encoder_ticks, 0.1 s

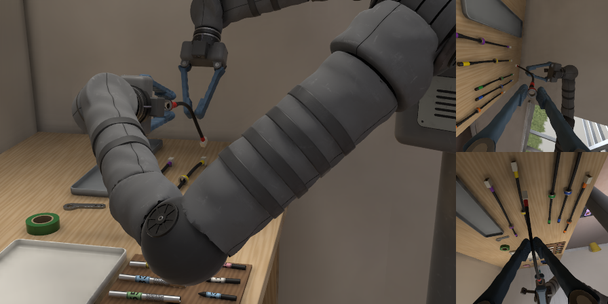R joints 94 19 -116 48 -59 89 57, 644 -80 942, -22 55 -80, -93 -37 0, 6. L joints 30 41 -30 103 118 -56 54, 576 88 1002, 33 -91 -24, 8 -22 97, 20. Camera -199 946 1295, 56 -76 -32, -81 -59 -1
3112,2263,728,2599,1382,3060,2698,6,2394,2516,1703,3220,3396,1412,2659,20

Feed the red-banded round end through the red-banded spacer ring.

3119,2266,730,2619,1383,3049,2715,0,2394,2516,1703,3220,3396,1412,2659,0
